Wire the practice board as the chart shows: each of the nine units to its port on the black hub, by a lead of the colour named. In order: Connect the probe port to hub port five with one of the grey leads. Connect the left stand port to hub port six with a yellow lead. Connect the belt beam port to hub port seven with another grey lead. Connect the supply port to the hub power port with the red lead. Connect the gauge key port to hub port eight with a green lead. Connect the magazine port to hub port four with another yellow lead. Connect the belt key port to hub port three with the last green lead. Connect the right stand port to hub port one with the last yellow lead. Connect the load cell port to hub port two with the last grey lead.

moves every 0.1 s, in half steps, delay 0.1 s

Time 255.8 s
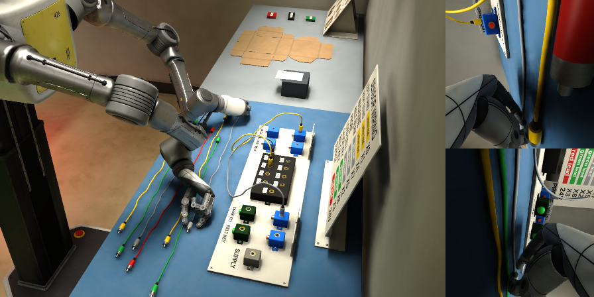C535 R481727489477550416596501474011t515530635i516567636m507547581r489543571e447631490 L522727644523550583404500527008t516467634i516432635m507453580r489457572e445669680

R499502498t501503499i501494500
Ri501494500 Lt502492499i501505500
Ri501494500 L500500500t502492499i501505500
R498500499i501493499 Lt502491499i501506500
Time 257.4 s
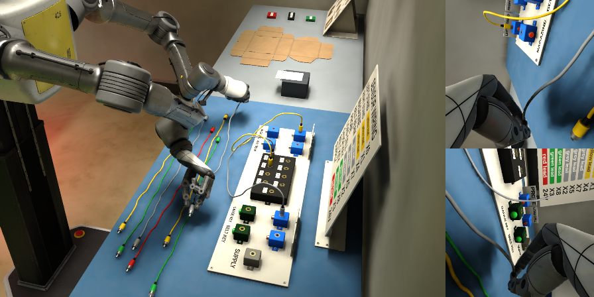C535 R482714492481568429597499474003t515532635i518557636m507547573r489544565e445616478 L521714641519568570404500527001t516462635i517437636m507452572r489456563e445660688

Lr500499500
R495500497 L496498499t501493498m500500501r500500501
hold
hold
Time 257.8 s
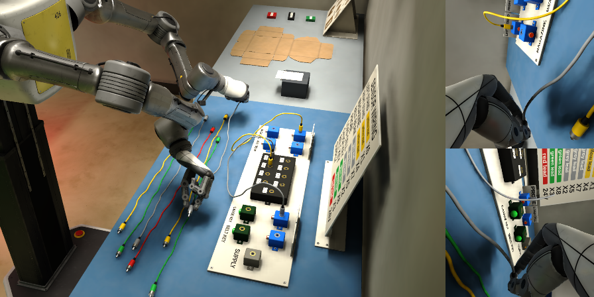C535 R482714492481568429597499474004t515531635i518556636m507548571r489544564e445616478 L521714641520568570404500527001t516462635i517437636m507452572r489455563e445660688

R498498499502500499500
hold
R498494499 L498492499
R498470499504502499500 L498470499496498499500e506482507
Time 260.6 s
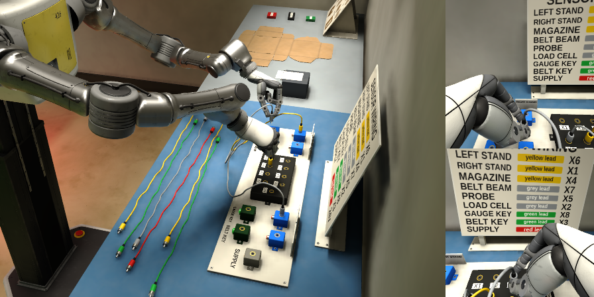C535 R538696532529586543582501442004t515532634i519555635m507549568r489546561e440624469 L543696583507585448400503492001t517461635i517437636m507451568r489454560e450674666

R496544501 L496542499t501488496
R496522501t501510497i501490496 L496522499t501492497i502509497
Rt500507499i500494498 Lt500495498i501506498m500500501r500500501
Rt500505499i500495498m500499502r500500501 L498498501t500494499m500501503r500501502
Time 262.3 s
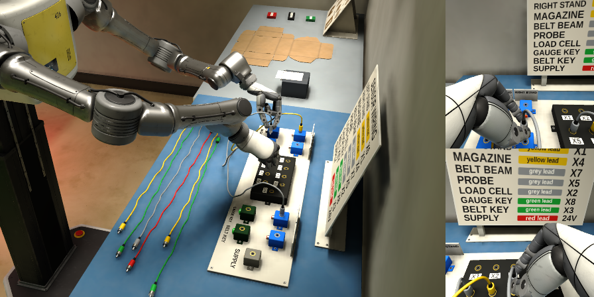C535 R538706532526586544581505442004t515531635i518556635m507548571r489545563e441631473 L543705583507586449400503492001t516462634i517437636m507453572r489455563e447678664

R497516497 L498516499
R495514497501500502500 L498514499
R496512499 L496512499
R496510501 L496510499
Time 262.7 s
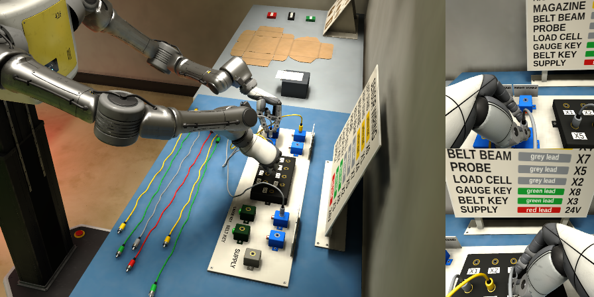C535 R538710532520587546581512442004t515531635i518556635m507548571r489545563e441633475 L544710583506586449400502492001t516462634i517437636m507453572r489455563e446680663

R496510501 L498508499
R498508499 L498506499
L498504499
Rt500507498i501494498 Lt501492498i501507498r500500501
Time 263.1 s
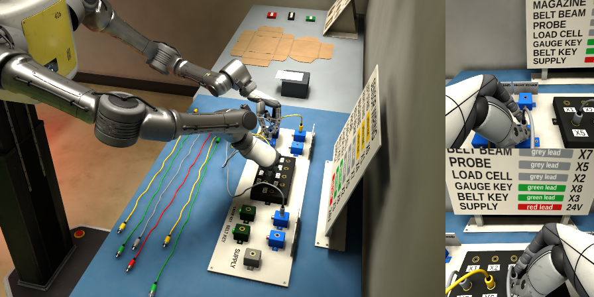C535 R538712532520587546581511442004t515531635i518555635m507548571r489545563e441634476 L543712583506586449400502492001t517462634i517437636m507453572r489455563e446681662

Rt500509498i501493498 Lt501491498i501508498m500500499r499500500
Rt501510498i502491497m500500499r500501499 Lt501490497i501509497m500499498r500500499
Rt501511497i502490496m500500498r500501498 Lt501489497i502511497r500499498
Rt501512497i502489496m500500497 Lt501488496i502512496m500499498r500499498
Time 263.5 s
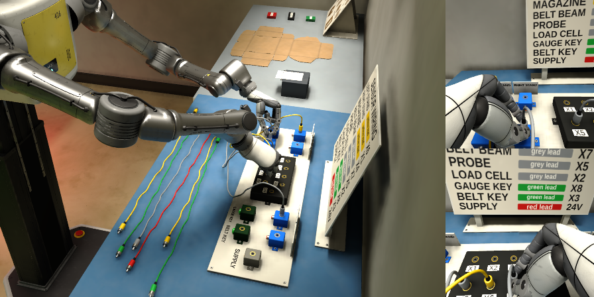C535 R538712532520587546581512442004t515531634i518555635m507548571r489545563e441634476 L543712583506586449400503492000t517461634i517437636m507452571r489455563e446681662

Rt501512497r500501498 Lt501488496i502512496r500499498
Rt501512497 Lt501488496m500500498
Rt502519494i503482492 Lt502481493i503519492m501500500
Rt503528490i505474486 L498502501t503472488i505527487
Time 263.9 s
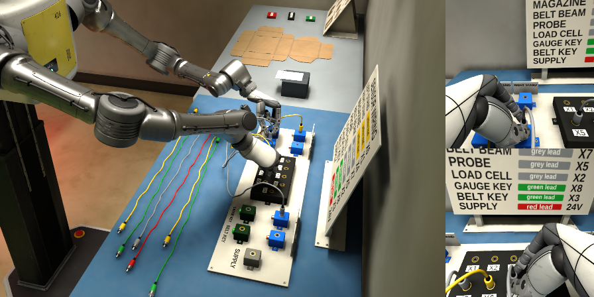C535 R538712532520587546581512442003t515532634i519555635m507548568r489547561e441634476 L543712583506586449400503492000t517461634i517437636m507451569r489453561e446681662

R496502499t503529490i505473486 Lt503471488i505528487
Rt503530489i505473486 Lt503471488m500500499
Rt503530489m500501500 L498502499t503471488
Rt503530489 Lt503472488
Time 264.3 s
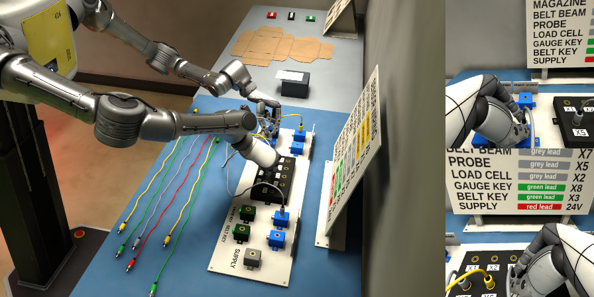C535 R538712532520587546581511442003t515532634i519554635m507548568r489547561e441634476 L543712583506586449400503492000t517460634i518438635m508451569r489453561e446681662

Rt503529489i505473486 Lt503472488
R498502501t503529489 Lt503472488
Rt503529489 Lt503472488
Rt503529489 L498502501t503472488
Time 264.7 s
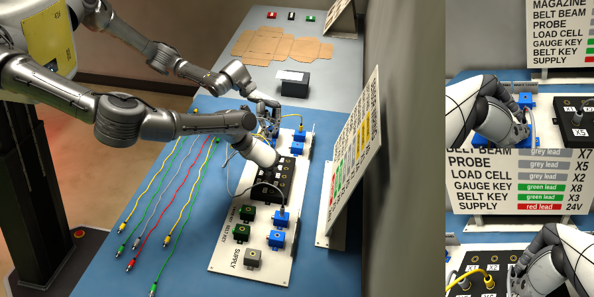C535 R538712532520587546581511442003t516532634i518554635m507549568r489547561e441635476 L543712583506586449400503492000t517460634i518438636m507451568r489453561e446681662

R496502499501500498500t503529489 L498502501498500499500t503472488
R496506499t503529489 L496506501t503472488
R496510499t503529489 L496510501t503472488
R498514499t503529489 L498514499t503472488
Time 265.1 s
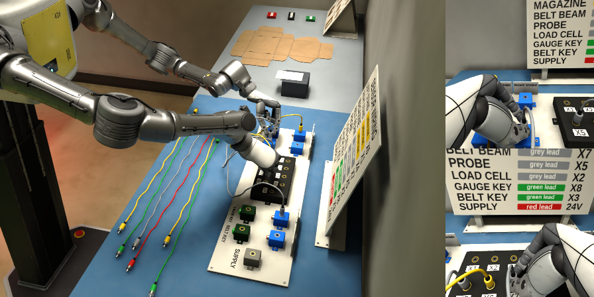C535 R538712532521586546581511443003t516532634i518554635m507549568r489547561e441635475 L543712583507585448400503492000t517460634i518438636m507451568r489453561e445681663

R498518501t503529489 L499518498t503472488
R498520501t503529489 L499520498t503472488
R498522501t503529489 L500520500t503472488
Rt503529489 L500522500t503472488
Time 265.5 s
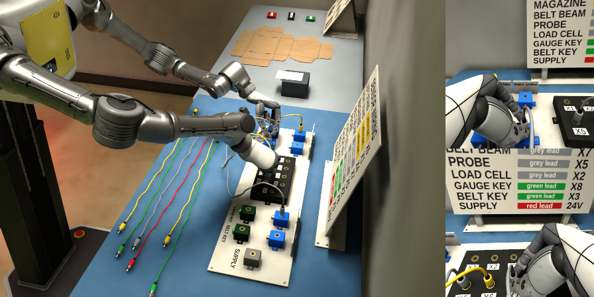C535 R538713532522586547581511443003t516532634i518554635m507549568r489547561e441636476 L543713583507585448400504492000t517460634i518438636m507451568r489453561e445682662

R498514501t503529489 Lt503472488
R498512501t503530489 L498512501t503472488
R498508501t503530489 L500508500t503472488
R498506501t503530489 L500506500t503472488
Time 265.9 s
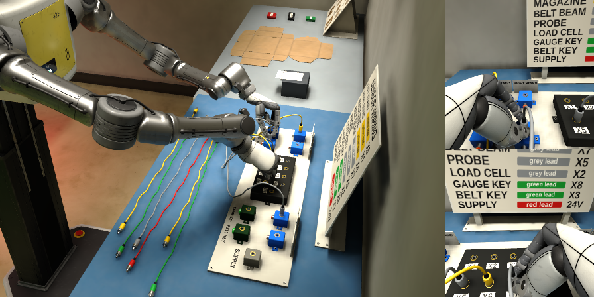C535 R538714532521586547581511443003t515532634i518553635m507549568r489547561e441637476 L543714583507585448400504492000t517460634i518438636m507451568r489453561e444682662

Rt503530489 Lt503472488
Rt503530489 Lt503472488
Rt503530489 Lt503472488
Rt503530489 Lt503472488
R498504501t501516496i502486494 L498504501t503475490i504525489m499500501
R498500501t500499500i500499500 L498498499t501488495i501512495m499500502r500502504
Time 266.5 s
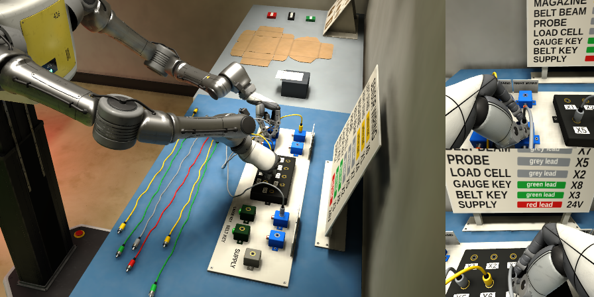C535 R538714532521586546581511443003t515532634i518553635m507549568r489547561e441636476 L543714583507585448400503492000t517460634i518438636m507451568r489453561e444682662

R498498499i500501500 L498496499t499503499i499498499m499500506r500503508
Lt498508500i499493500m500501507r500501508
Rt500500499i500501500 Lt498509500i499492500r500501506
Ri500501500 Lm500500503r500501504
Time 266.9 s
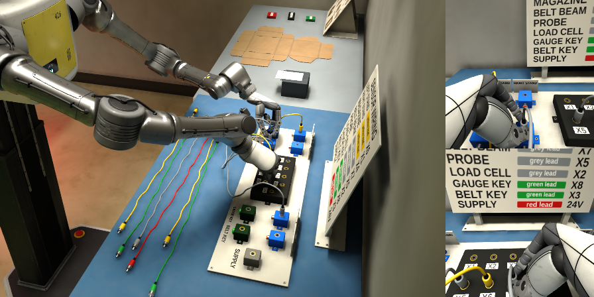C535 R538714532521586546581511443007t515529635i518555635m507549568r489547561e441636476 L543714583507585448400503492003t516463634i517435635m507452573r489456567e445682662

Rt499497499i499505499m500500501r500500501 Lt500503500i500498500m500500502
Rt499495500i498514499m500501504r500498505 Lt500499500m500500502
Rt499496500i498514500m500498507r500497507 Lm500500502
Rt500500501m500496506r500497507 Lm500500502
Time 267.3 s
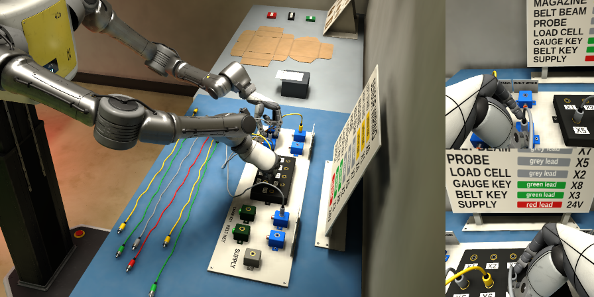C535 R538714532521586546581511443011t515527634i518559634m507549570r489546562e441636476 L543714583507585448400503492012t515469634i517430635m507452577r489457571e444682662

R495490497t500503500m500498505r500499505 L497492503m500500502
R492478492t501504500m500499504r500500504 L496480509m500500502
R489462484t501504500 L496462516
R486446479t501504500 L493446521m500500501e513474525
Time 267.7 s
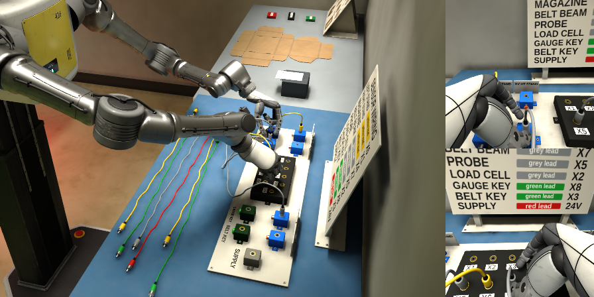C535 R538712531521586546581511442015t515527634i516570635m507546577r489544570e440634474 L543712584507585448400503492011t515468634i517430635m507453579r489457571e444681663

R481432474495498504500i500499500m500501502 L492432523506502500500e521462530
R476426473482494509500 L487426520518504499500e532452525
R471432471472492512500 L483432515531508498500
R463450471468490513500 L478448510535510499500
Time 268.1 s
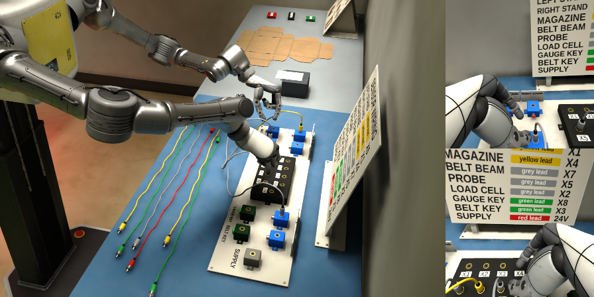C535 R534699526518589541582509443011t515531634i516570635m507547579r489544571e439624467 L542699589507588454400504493011t516468634i517430635m507453580r489457571e448674670

R456464467467490515500 L475464507537510498500
R450474462467490515500 L471474506536510496500
R443480459467490515500 L467480507536510496500
R436488455467490515500 L463486508539508498500
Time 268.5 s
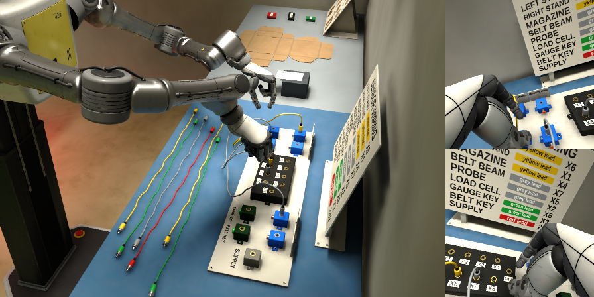C535 R525691518508598519585504447011t515531634i516570635m507547580r489544571e439612464 L537691592507597478400507502011t516468634i517430635m507453580r489457571e454665672

R431494451465490516500 L460492507539510498500
R428496447465490516500 L456496508537510498500
R423500444465492516500 L455500508537510498500
R417504440467492515500 L453504509537508498500
